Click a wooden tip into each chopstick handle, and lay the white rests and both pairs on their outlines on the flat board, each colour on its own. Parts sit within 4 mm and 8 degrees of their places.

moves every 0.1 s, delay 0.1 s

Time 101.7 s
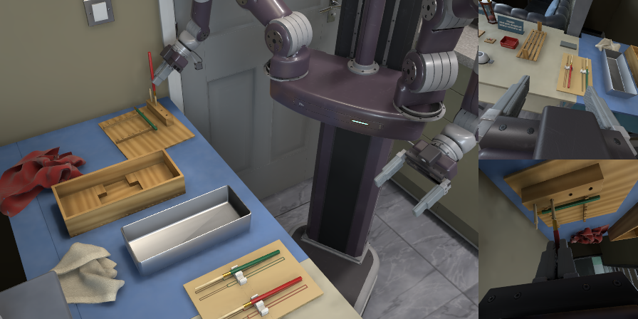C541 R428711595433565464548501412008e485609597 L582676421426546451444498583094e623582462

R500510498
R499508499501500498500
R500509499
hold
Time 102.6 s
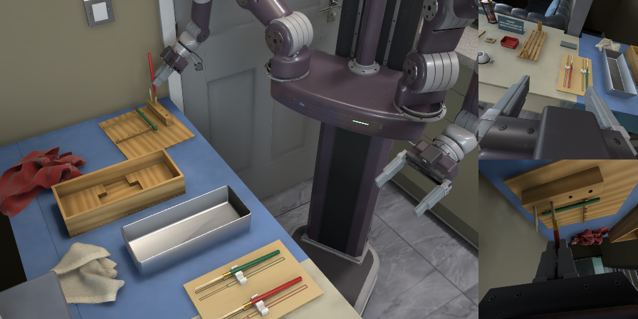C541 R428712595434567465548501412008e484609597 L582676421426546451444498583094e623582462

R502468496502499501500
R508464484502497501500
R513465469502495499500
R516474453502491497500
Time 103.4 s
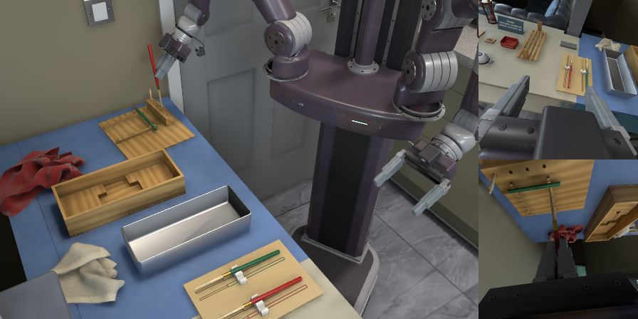C541 R436692571445574461562506422008e490586577 L582676421426546451444498583094e623582462

R522496441512476498500
R523497443513475499500
R524499444513474499500
R524499445513472500500
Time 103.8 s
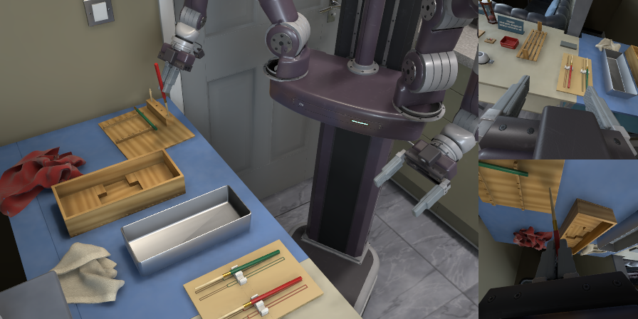C541 R444690546460583460584515448008e492578561 L582676421426546451444498583094e623582462

R524500447513471502500
R525500448512470503500
R527501450512469503500
R527501451512469504500
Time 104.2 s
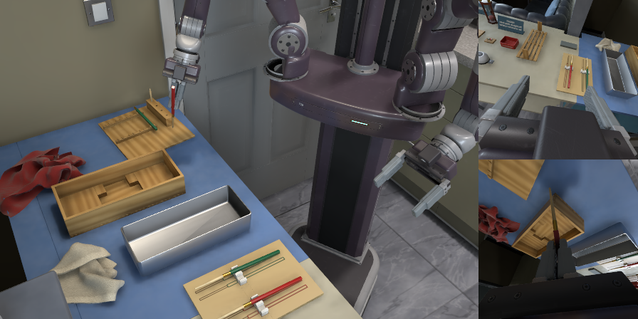C541 R454690524474590464597524489008e496574545 L582676420426547451444498583094e623582462

R527502452511469506500
R528503453511468507500
R528503454510468507500
R527503454510468508500
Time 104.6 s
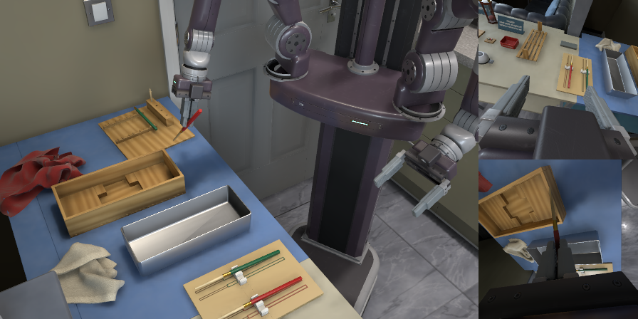C541 R465691504481594471589529536008e502573531 L582676420426547451444498583094e623582462

R526503456509469509500
R524503461506473510500
R522503466502477512500
R522504468502478512500
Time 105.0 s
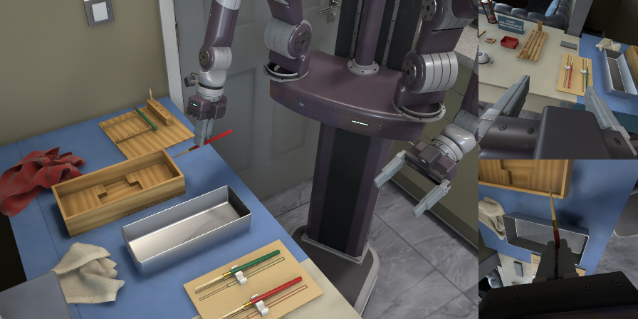C541 R476693486480595476561531573008e509575520 L582676420426547451444498583094e623582462

R523504463506476510500
R523504456510474509500
R523506450511474510500
R524507447510474512500
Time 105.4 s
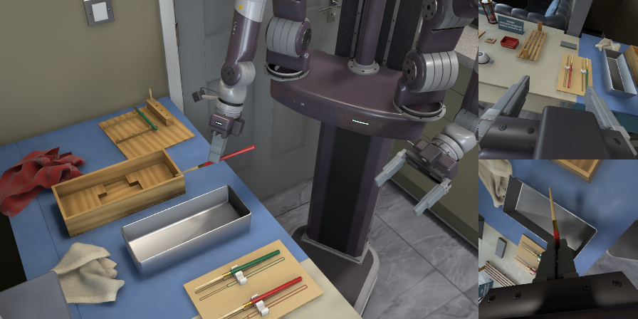C541 R486694470473594477527530591008e516579512 L582676421426546451444498583094e623582462

R525507446508476514500
R525506446506477515500
R525507445505479515500
R524509444504481515500
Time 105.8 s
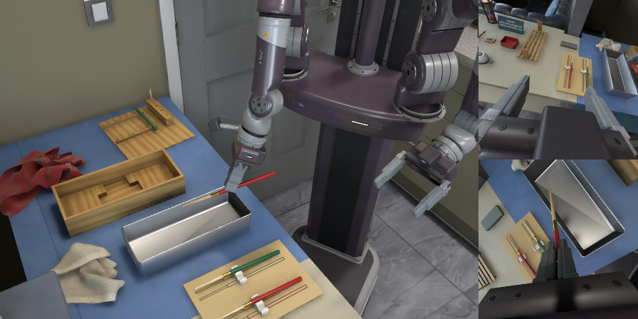C541 R497698445461590478485517597008e527588491 L582676420426546451444498583094e623582463

R523511443503484515500
R523513442501485515500
R523515442500487514500
R522518444499490513500
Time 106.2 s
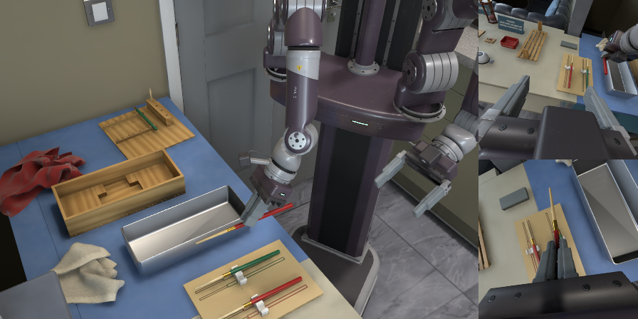C541 R505703424450583474464507593008e535599480 L582676420426547451444498583094e623582462

R521525447498492511500
R518534453497494509500
R512545467497495506500
R507551482498497504500
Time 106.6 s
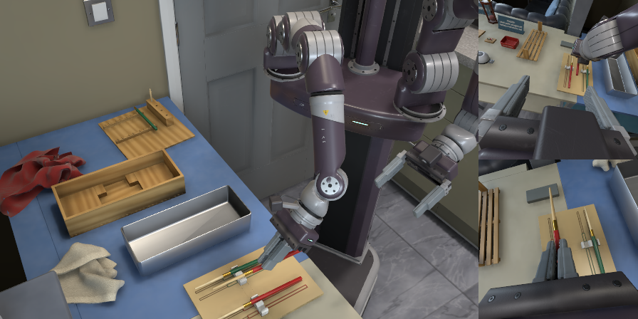C541 R514713402440574468453500588008e543621469 L582676420426547451444498583094e623582463

R503545493499498502500
R501532499500499501500
R500515501
hold
